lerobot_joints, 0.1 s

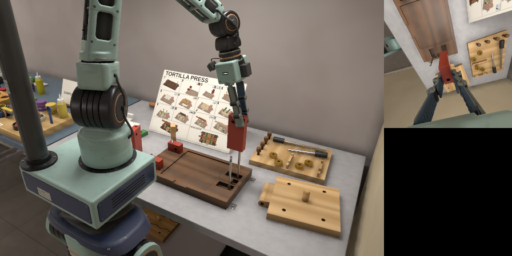R joints -21 11 -50 122 -8 45 67, 365 -231 1098, 0 -26 -96, 100 0 0, 25. Torso joints 431. Base. Camera -441 -556 1500, 75 47 -45, 53 -85 0
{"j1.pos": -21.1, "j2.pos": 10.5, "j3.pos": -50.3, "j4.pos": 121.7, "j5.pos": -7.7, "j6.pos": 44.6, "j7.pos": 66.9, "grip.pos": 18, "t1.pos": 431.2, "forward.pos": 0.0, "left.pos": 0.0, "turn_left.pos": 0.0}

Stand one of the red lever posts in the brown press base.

{"j1.pos": -18.7, "j2.pos": 13.9, "j3.pos": -48.8, "j4.pos": 123.4, "j5.pos": -4.3, "j6.pos": 40.3, "j7.pos": 64.5, "grip.pos": 0, "t1.pos": 430.2, "forward.pos": 0.0, "left.pos": -0.1, "turn_left.pos": 0.0}
